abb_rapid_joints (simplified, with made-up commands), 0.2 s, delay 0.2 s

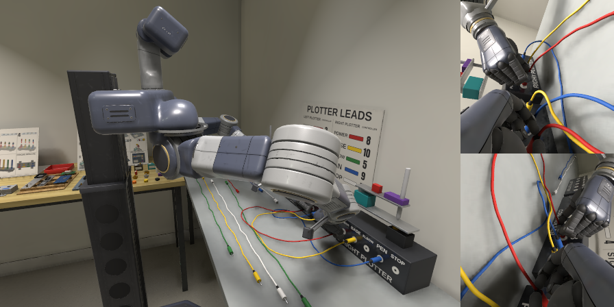R joints 59 96 -122 91 -32 22 64, 537 -228 43, 55 -3 -83, 1 100 -3, 0, tips 18 36 107, 19 56 108, 7 43 74, -10 40 66, -21 39 59. L joints 21 82 -112 87 44 -15 3, 539 -75 44, 56 -14 -82, 0 99 -17, 0, tips 17 -35 107, 18 -57 109, 6 -43 74, -10 -40 66, -21 -39 60. Torso joints 526. Base. Camera 39 -736 486, 29 92 -27, 95 -30 -1
T_ROB_R: MoveAbsJ [59.4,95.7,-121.5,91.2,-31.8,21.9,63.8], v10, fine, tool0;
T_ROB_R: g_MoveTo 0.0;
T_ROB_R: Set_thumb [17.7,35.5,106.7];
T_ROB_R: Set_index [18.7,55.5,108.4];
T_ROB_R: Set_middle [6.5,43.1,74.3];
T_ROB_R: Set_ring [-9.9,39.8,65.9];
T_ROB_R: Set_little [-21.5,39.2,59.5];
T_ROB_L: MoveAbsJ [21.2,82.5,-112.0,87.3,43.8,-14.8,3.0], v10, fine, tool0;
T_ROB_L: g_MoveTo 0.4;
T_ROB_L: Set_thumb [17.2,-34.7,107.2];
T_ROB_L: Set_index [18.3,-57.0,108.8];
T_ROB_L: Set_middle [6.5,-43.3,73.8];
T_ROB_L: Set_ring [-9.8,-40.3,66.3];
T_ROB_L: Set_little [-21.3,-39.0,59.7];
Set_torso [525.7];
Set_base [0.0,0.0,0.0];

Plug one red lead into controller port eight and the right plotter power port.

T_ROB_R: MoveAbsJ [59.5,95.7,-121.5,91.3,-31.8,21.9,63.7], v10, fine, tool0;
T_ROB_R: Set_thumb [19.3,45.7,99.6];
T_ROB_R: Set_index [21.4,43.5,100.3];
T_ROB_R: Set_middle [6.5,43.1,71.9];
T_ROB_R: Set_ring [-9.9,39.8,62.9];
T_ROB_R: Set_little [-20.5,39.2,56.5];
T_ROB_L: MoveAbsJ [21.3,82.4,-111.9,87.3,43.7,-14.9,3.0], v10, fine, tool0;
T_ROB_L: g_MoveTo 0.0;
T_ROB_L: Set_thumb [19.7,-51.8,95.1];
T_ROB_L: Set_index [22.2,-40.7,96.7];
T_ROB_L: Set_middle [6.5,-43.3,70.8];
T_ROB_L: Set_ring [-9.8,-40.3,63.3];
T_ROB_L: Set_little [-20.8,-39.0,56.6];
